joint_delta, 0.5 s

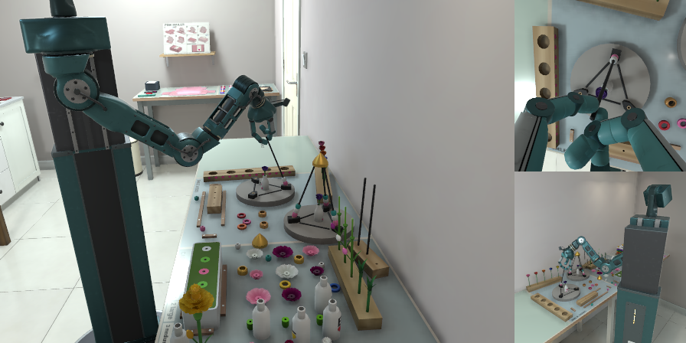R joints -92 46 91 33 -89 146, -14 579 215, -12 26 -96, 72 -64 -26, 13, tips 0 -11 146, -18 -11 99, -10 6 152. Torso joints 626. Base. Camera 1226 69 620, -87 33 -36, 36 93 -3

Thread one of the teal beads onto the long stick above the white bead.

R559515391655538481502t500501501i500500500m497502501 B500500500
